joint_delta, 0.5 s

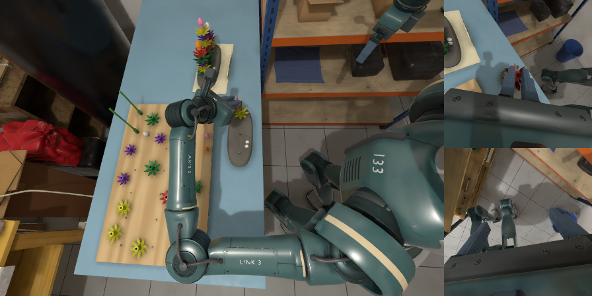R joints -8 121 35 125 -51 91 -133, 307 -282 200, 0 0 -100, 0 -100 0, 110. L joints 85 52 -70 97 -57 69 -44, 485 117 162, 4 -76 -65, -100 -6 1, 12. Torso joints 230. Base. Camera 234 335 681, 30 -17 -94, -68 -73 -9

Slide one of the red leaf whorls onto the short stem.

L499465490507474470532488 B500500500
